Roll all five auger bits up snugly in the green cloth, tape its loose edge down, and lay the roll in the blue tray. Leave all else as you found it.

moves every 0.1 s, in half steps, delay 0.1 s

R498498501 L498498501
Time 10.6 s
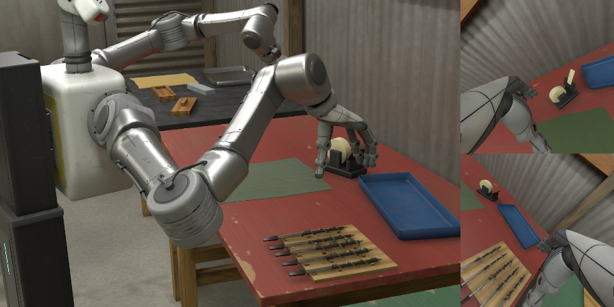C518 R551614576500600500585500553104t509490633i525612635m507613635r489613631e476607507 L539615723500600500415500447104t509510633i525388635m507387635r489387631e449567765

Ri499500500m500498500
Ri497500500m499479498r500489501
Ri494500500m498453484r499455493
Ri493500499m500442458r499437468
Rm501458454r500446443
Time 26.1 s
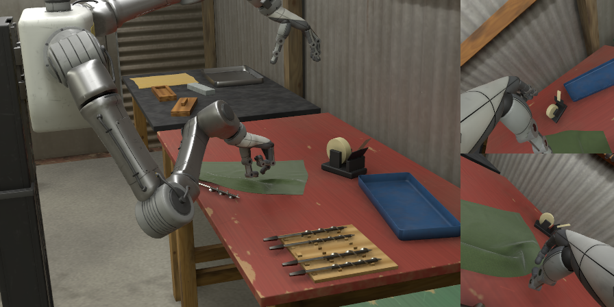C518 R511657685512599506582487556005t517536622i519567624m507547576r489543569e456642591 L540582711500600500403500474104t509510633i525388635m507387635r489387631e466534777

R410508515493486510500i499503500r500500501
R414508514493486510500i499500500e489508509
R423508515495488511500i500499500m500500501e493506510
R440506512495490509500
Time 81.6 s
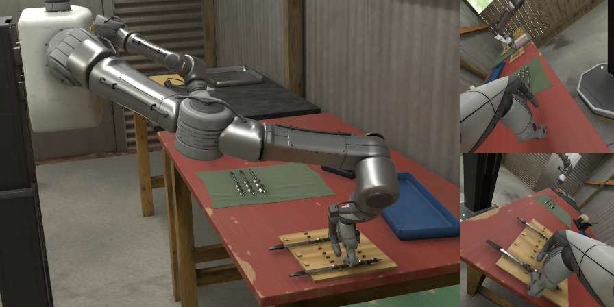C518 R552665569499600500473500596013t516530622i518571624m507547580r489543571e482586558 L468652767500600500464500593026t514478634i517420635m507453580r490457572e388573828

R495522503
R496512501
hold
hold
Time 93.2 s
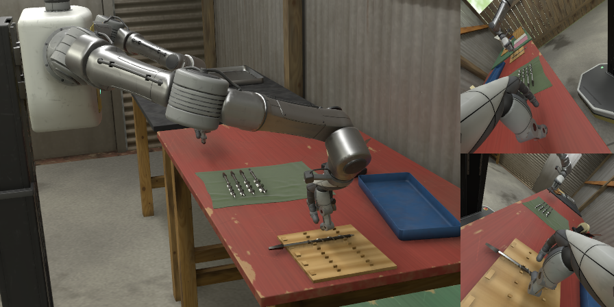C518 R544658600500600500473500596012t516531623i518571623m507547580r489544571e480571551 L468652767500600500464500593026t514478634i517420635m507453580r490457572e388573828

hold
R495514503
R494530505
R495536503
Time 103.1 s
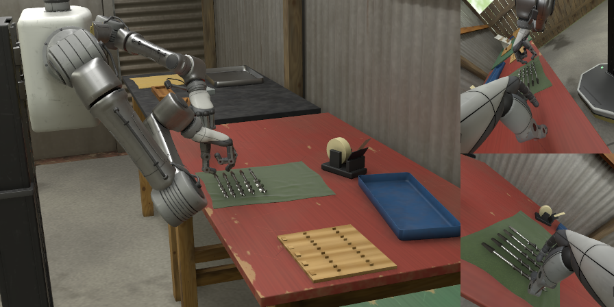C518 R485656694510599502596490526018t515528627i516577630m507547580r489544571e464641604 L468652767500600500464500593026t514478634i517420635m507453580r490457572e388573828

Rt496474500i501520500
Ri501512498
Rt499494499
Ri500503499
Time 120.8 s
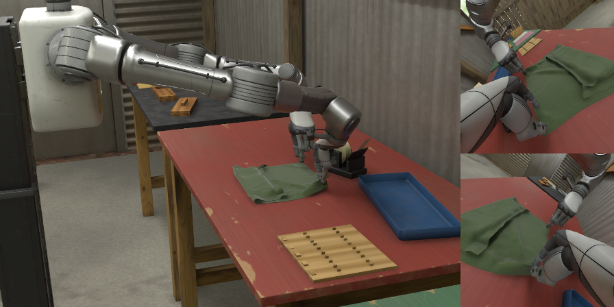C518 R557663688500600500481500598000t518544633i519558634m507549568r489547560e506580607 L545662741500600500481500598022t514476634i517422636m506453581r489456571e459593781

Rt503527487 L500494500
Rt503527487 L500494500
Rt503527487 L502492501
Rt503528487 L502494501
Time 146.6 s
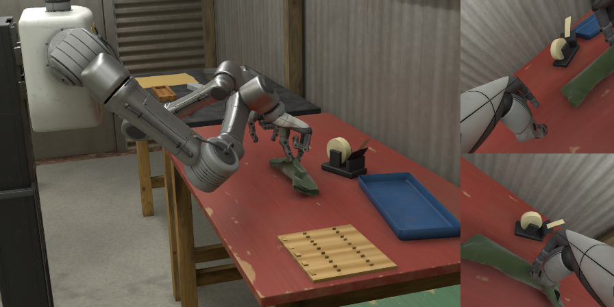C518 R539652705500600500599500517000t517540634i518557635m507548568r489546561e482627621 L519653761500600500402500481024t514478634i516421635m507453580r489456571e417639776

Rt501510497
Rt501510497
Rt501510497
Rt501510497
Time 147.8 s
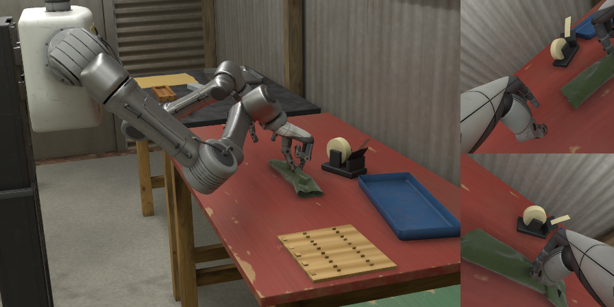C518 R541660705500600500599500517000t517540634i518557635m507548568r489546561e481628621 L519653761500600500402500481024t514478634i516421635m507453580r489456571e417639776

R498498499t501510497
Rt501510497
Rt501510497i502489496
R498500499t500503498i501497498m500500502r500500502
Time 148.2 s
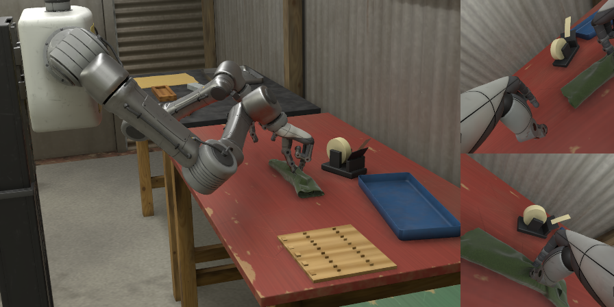C518 R541660705500600500599500517000t517540634i518557635m507548568r489546561e481628621 L519653761500600500402500481024t514478634i516421635m507453580r489456571e417639776

R498502499t498490500i499513500m500499508r500499506
R498504499t497481500i498524500m500499506
Rt497480501i498525501m500499508r500497508
R499502498t498485500i499515500m500500506r500499505
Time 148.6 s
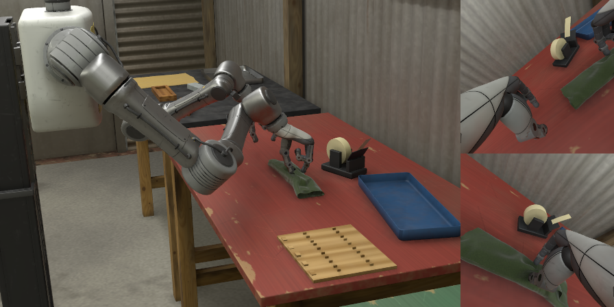C518 R541661705500600500599500517016t515528634i517573636m507547575r489545566e481628621 L519653761500600500402500481024t514478634i516421635m507453580r489456571e417639776

R501504498i500504500m500499504r500499504
Rt500499500m500500502
R498502499t500501500
hold
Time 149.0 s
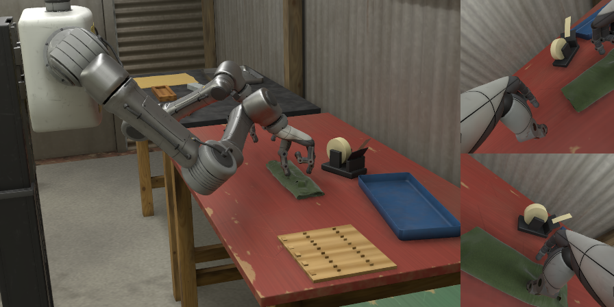C518 R541661705500600500599500517030t513518634i516582636m507547580r489543571e480628621 L519653761500600500402500481024t514478634i516421635m507453580r489456571e417639776

R501500498t500501500
R501500498
R501500498
R498500499
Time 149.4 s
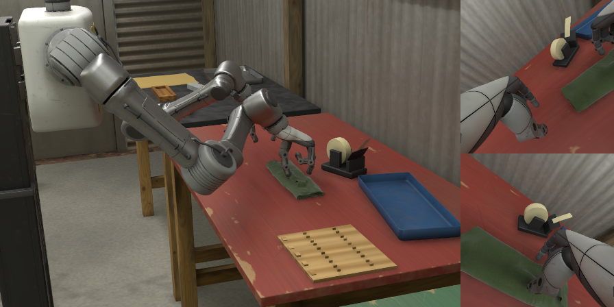C518 R541662705500600500599500517029t513519634i516581636m507547580r489543571e480628621 L519653761500600500402500481024t514478634i516421635m507453580r489456571e417639776

R498500499
hold
R499496498
R496484499
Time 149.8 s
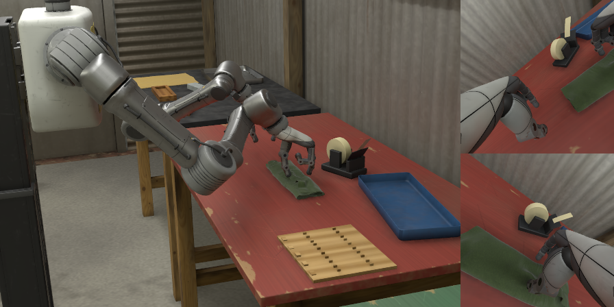C518 R541662705500600500599500517029t513519634i516581636m507547580r489543571e480628621 L519653761500600500402500481024t514478634i516421635m507453580r489456571e417639776

R496468501
R492458500
R488456499
R488462497
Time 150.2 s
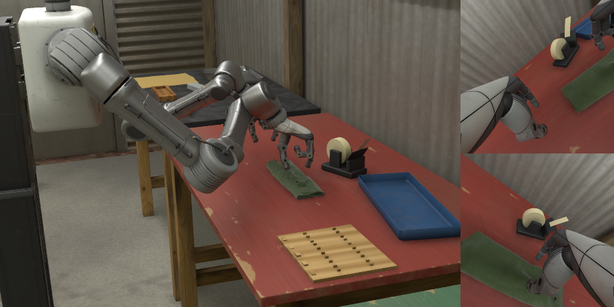C518 R540656705500600500599500517028t513519634i516581636m507547580r489543571e481627621 L519653761500600500402500481024t514478634i516421635m507453580r489456571e417639776

R488470497
R492482498
hold
R498498499
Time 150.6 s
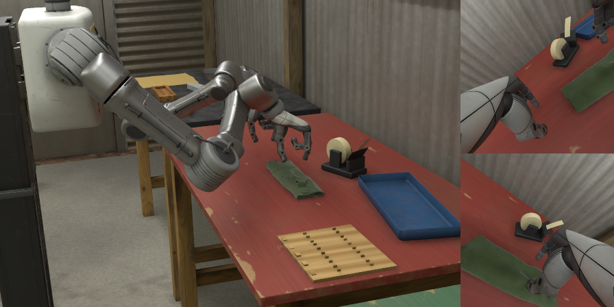C518 R539651705500600500599500517028t513519634i516581636m507547580r489543571e482626622 L519653761500600500402500481024t514478634i516421635m507453580r489456571e417639776

hold
R496500499499500502500
R485504502499498510500
R474510505496494522500
R469514507494490527500e508490517
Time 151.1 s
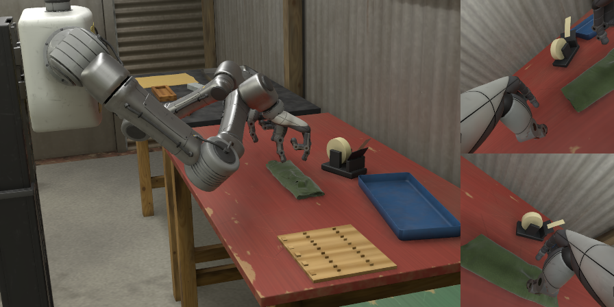C518 R537652705497600499598503518028t513519634i516581636m507547580r489543571e482626622 L519653761500600500402500481024t514478634i516421635m507453580r489456571e417639776

R468516509494490527500e509490517
R471520508495492524500
R475522505496494520500
R485522502496496513500
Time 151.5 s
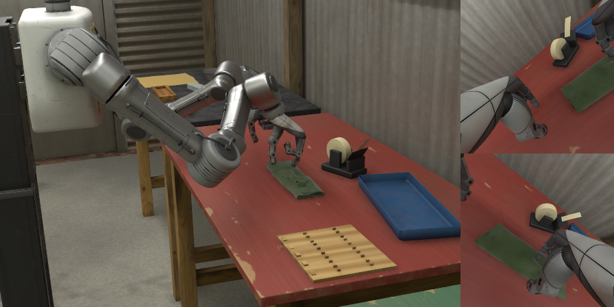C518 R530656707478597494595523523028t513519634i516581636m507547580r489543571e483625626 L519653761500600500402500481024t514478634i516421635m507453580r489456571e417639776

R492522498
R497520497
R499518498
R498510499
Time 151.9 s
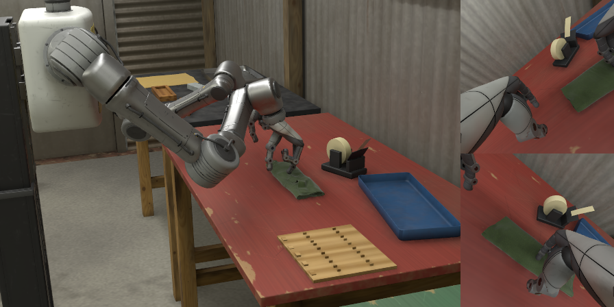C518 R528660707472596492593529525028t513519634i516581636m507547580r489543571e482626627 L519653761500600500402500481024t514478634i516421635m507453580r489456571e417639776

hold
Ri500502500
hold
Ri499503500
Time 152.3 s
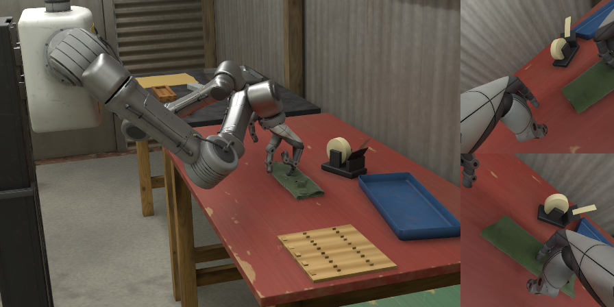C518 R528662708472596492593529525028t513519634i516580635m507547580r489543571e481627627 L519653761500600500402500481024t514478634i516421635m507453580r489456571e417639776

R508500500
R520500504
R529498507i500502500
R533496508i500503500
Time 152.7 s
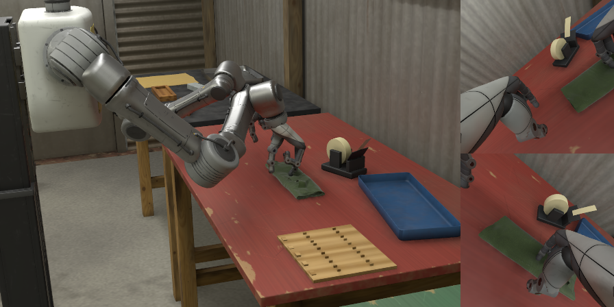C518 R530662708472596492593529524028t513519634i516581635m507547580r489543571e482626628 L519653761500600500402500481024t514478634i516421635m507453580r489456571e417639776

R535494508i500502500
R533494508i500502500
R531490507
R527484506
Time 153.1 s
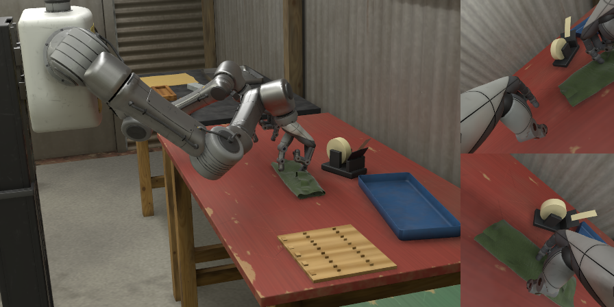C518 R538661710472596492592529525028t513519634i516580635m507547580r489543571e485622631 L519653761500600500402500481024t514478634i516421635m507453580r489456571e417639776

R512472501
R495458496
R485454494i500499500
R485458495
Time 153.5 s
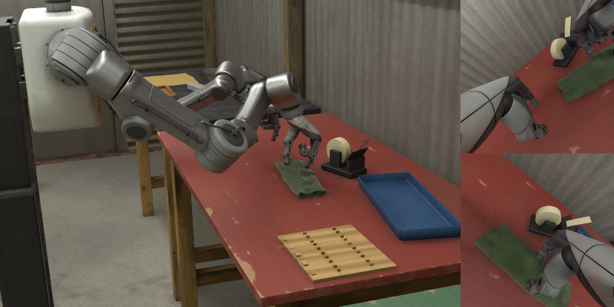C518 R541656711472596492593529525029t513519634i516583635m507547580r489543571e487619633 L519653761500600500402500481024t514478634i516421635m507453580r489456571e417639776

R488474497
R494488498
hold
hold
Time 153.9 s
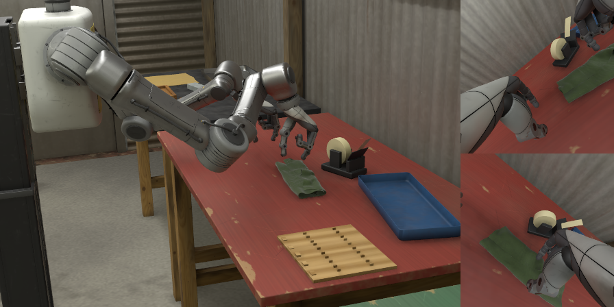C518 R539650710473596492593529525029t513519634i516582635m507547580r489543571e488618632 L519653761500600500402500481024t514478634i516421635m507453580r489456571e417639776

R498504472502504501500e500502477
R497510447502506501500
R496514430500508500500
R496516430500510500500
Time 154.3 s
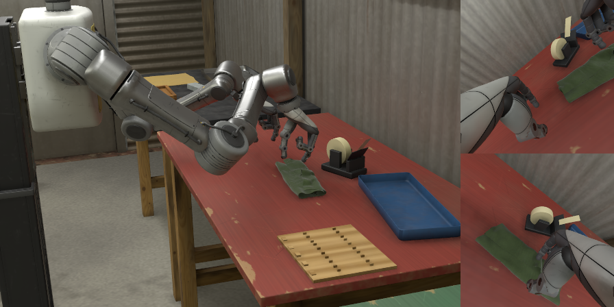C518 R539652705472596493593529523029t513519634i516582635m507547580r489543571e487620627 L519653761500600500402500481024t514478634i516421635m507453580r489456571e417639776

R498522445
R498528466499504502500
R499528483
R498526493
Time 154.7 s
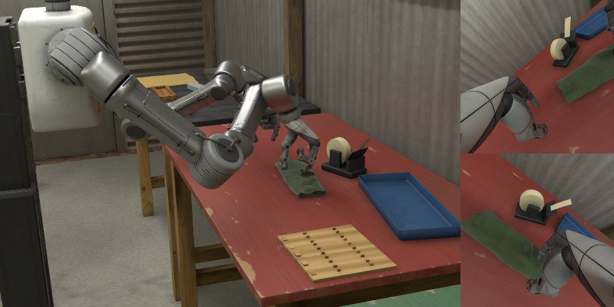C518 R538656694471596495594529518029t513519634i516582635m507547580r489543571e484624618 L519653761500600500402500481024t514478634i516421635m507453580r489456571e417639776

R499524498
R497520495
R498510487
R498502479
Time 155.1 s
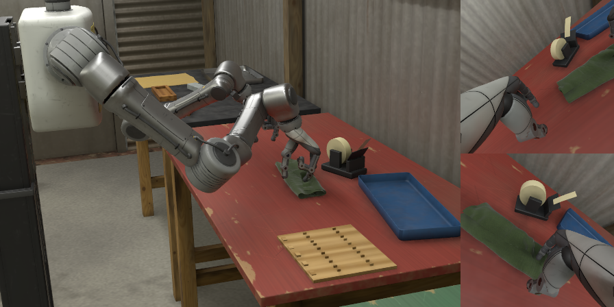C518 R538662693471596495594529517029t513519634i516582635m507547580r489543571e483626617 L519653761500600500402500481024t514478634i516421635m507453580r489456571e417639776

R498492479
R497482482
R500464494
R502448509
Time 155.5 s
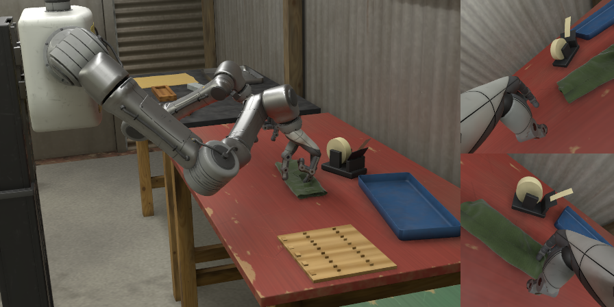C518 R538661689471596495594529517029t513519634i516582635m507547580r489543571e482626614 L519653761500600500402500481024t514478634i516421635m507453580r489456571e417639776

R503448520
R501460523
R502476515
hold
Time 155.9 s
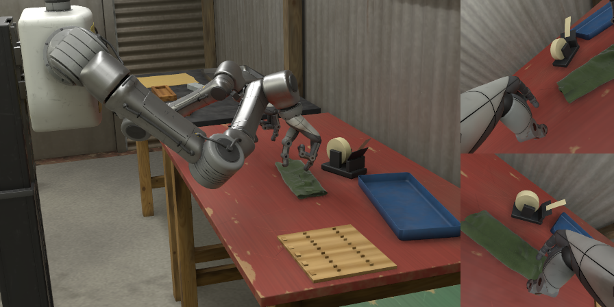C518 R539651692471596495594529518029t513519634i516582635m507547580r489543571e485623618 L519653761500600500402500481024t514478634i516421635m507453580r489456571e417639776

hold
hold
R505476489506490495500t500503500i500497500e509490478
R511456476511478491500t501506500i500494500
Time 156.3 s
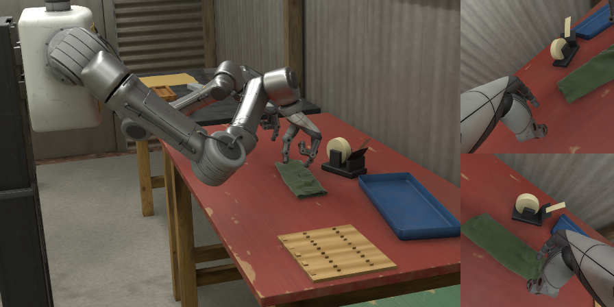C518 R539650693471596495594529517029t513519634i516582635m507547580r489543571e486622618 L519653761500600500402500481024t514478634i516421635m507453580r489456571e417639776

R517442465515470490500t501509500i500491500
R517442463515468490500t501504500i500496500
R517446463515468490500t500503500i500495500
R517452465517468491500t500503500
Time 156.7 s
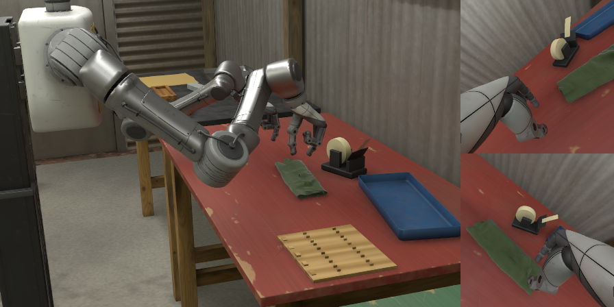C518 R543640687479598499590520538018t515527634i516574635m507547580r489543571e488619608 L519653761500600500402500481024t514478634i516421635m507453580r489456571e417639776

R518460466517468491500t500501500
R519464464517468491500t500508498i501492498m500500498r500500498
R519470464517468491500t500501500i500499500m499500500r500500501
R519474464517468491500t500503500i500497500r499500500
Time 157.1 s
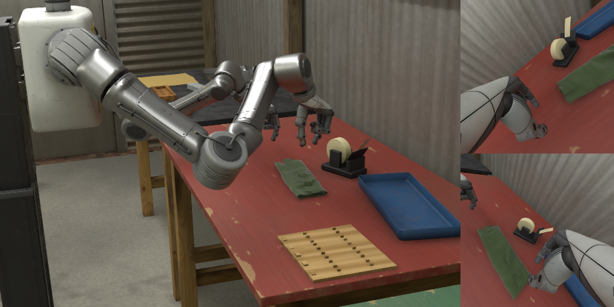C518 R547631680485599506579508560013t515529634i517570635m507547580r489543571e488616596 L519653761500600500402500481024t514478634i516421635m507453580r489456571e417639776

R519478464516468488500t499497501i499504501m500500501r500500501
R518482466516468488500t500499501
R517486465517468491500
R517488465517468491500
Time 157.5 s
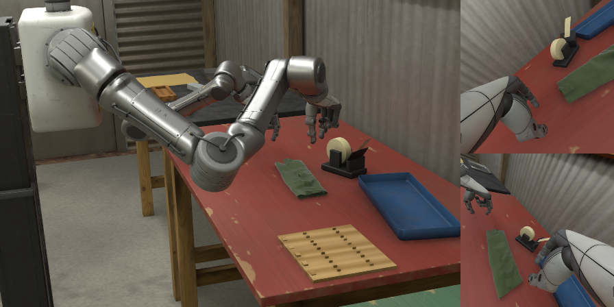C518 R552627673491598515563494578013t515530634i516571635m507547580r489543571e486614587 L519653761500600500402500481024t514478634i516421635m507453580r489456571e417639776

R519488464517468491500
R519488464517468491500
R519486464515468490500
R518488466516468488500
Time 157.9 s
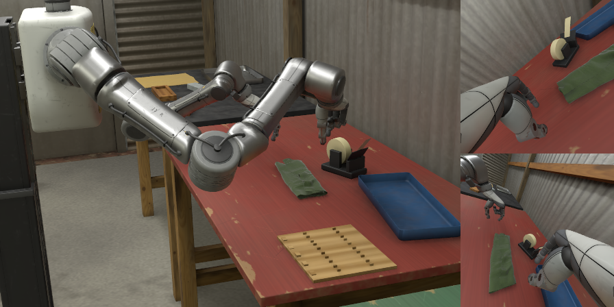C518 R556625666493596526542479589013t515530635i516572635m507547580r489543571e485611581 L519653761500600500402500481024t514478634i516421635m507453580r489456571e417639776

R520488466516468488500
R520488466515468490500
R518488466515468490500
R518488466515468490500
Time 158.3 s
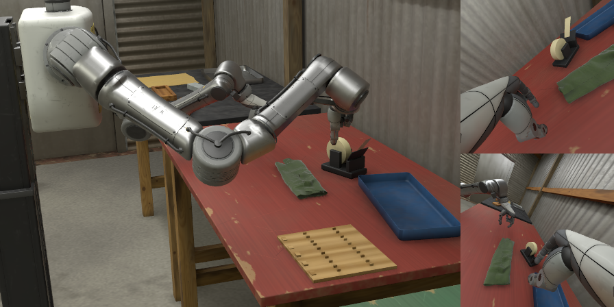C518 R561622659493593535518466592013t515530635i516572635m507547580r489543571e487608581 L519653761500600500402500481024t514478634i516421635m507453580r489456571e417639776

R518488466515468490500
R520488466515466490500
R519490470514470489500
R514490475511474491500
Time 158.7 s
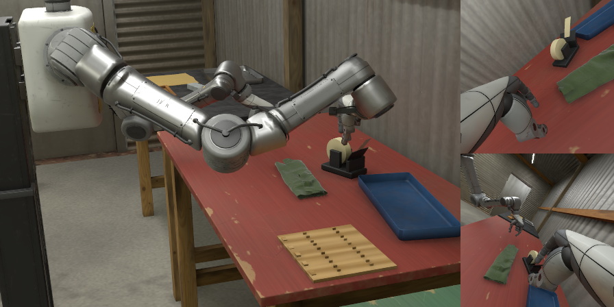C518 R565620652491589545493454589013t515530635i516572635m507547580r489543571e493602586 L519653761500600500402500481024t514478634i516421635m507453580r489456571e417639776

R506492485506484495500
hold
hold
hold
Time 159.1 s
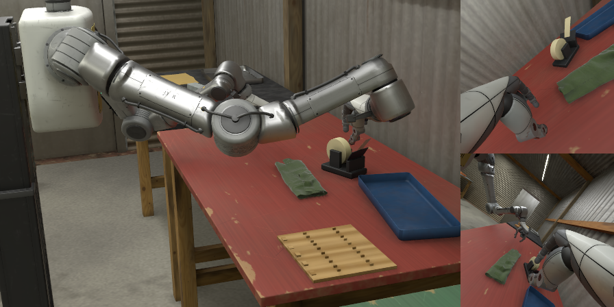C518 R568619649488586549480450584013t515530635i516572635m507547580r489543571e497596590 L520653761500600500402500481024t514478634i516421635m507453580r489456571e417639776

hold
hold
R495496503
hold
hold
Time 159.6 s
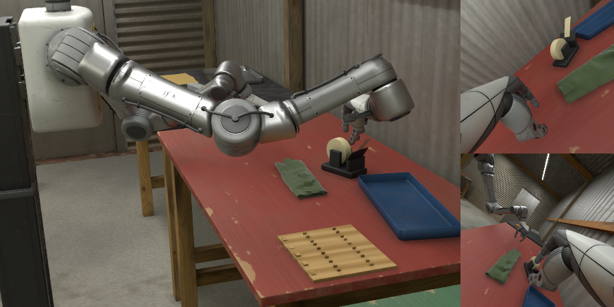C518 R568619649488587548480450585013t515530635i516572635m507547580r489543571e497596590 L519653761500600500402500481024t514478634i516421635m507453580r489456571e417639776

R498498501
hold
hold
B503499504
B512496517
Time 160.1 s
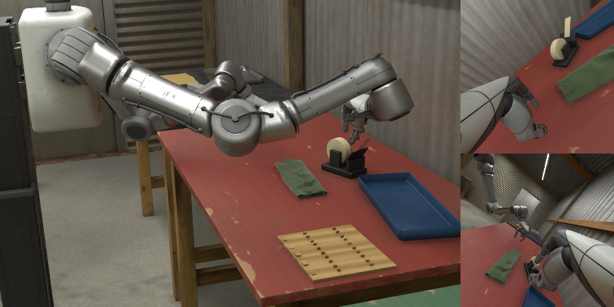C518 R568619649488587548480450585013t515530635i516572635m507547580r489543571e497596590 L519653761500600500402500481024t514478634i516421635m507453580r489456571e417639776

B524493534
B535490548
B541488557
B543488559
